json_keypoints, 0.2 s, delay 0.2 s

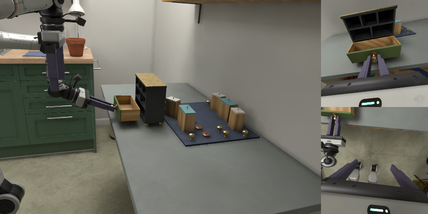R 430 -97 260, 0 0 -100, 0 -100 0, 128. L 615 168 58, 92 8 -39, 8 -100 -2, 23. Base. Camera 574 -951 497, 23 91 -36, 97 -22 6
{"right": {"points": [429.7, -97.4, 380.1, 429.9, -23.2, 260.2, 429.8, -171.2, 260.0]}, "left": {"points": [504.6, 158.0, 105.1, 616.3, 146.2, 57.5, 612.8, 189.3, 58.3]}, "base": [0.0, 0.0, 0.000]}

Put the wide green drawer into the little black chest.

{"right": {"points": [429.6, -97.5, 380.2, 429.8, -23.2, 260.3, 429.7, -171.2, 260.0]}, "left": {"points": [512.1, 157.4, 110.9, 621.0, 151.5, 58.3, 618.4, 183.1, 59.1]}}
